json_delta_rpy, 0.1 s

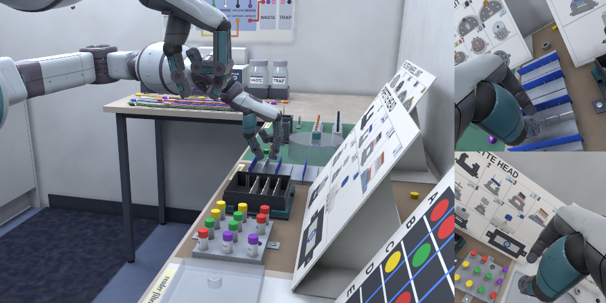R 687 102 295, 0 0 -100, 100 0 0, 12, tips 22 35 153, 23 81 155, 8 54 93. L 727 532 57, 12 2 -99, -96 -25 -12, 0, tips 21 -43 153, 24 -73 155, 9 -54 93. Camera 906 -564 407, -24 92 -30, 97 25 0

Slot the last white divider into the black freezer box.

{"left": {"position": {"x": -0.2, "y": -0.3, "z": -6.5}, "rotation": {"roll": -0.1, "pitch": -0.2, "yaw": 0.0}, "grip": 0.01}}
